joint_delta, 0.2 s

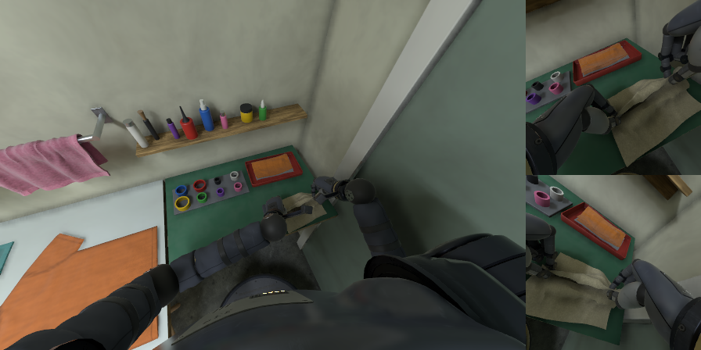R joints -16 21 10 127 26 -75 4, 400 -292 52, -1 7 -100, 100 5 -1, 0, tips 15 45 123, 16 59 124, 7 45 62, -10 43 56, -22 42 51. L joints 25 2 -76 98 -9 -77 90, 382 -162 15, 1 -36 -93, -100 -5 1, 0, tips 15 -41 125, 16 -54 126, 6 -44 69, -10 -40 62, -21 -39 56. Torso joints 730. Base. Camera 121 -17 652, 58 -14 -81, -23 -97 0

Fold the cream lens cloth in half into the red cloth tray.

R500500500500501500500500t503520491i503483493m500500500r500500500l500500500 L499500499498500501500501t503475489i506528487m500500497r500500498l500500499 B500500500
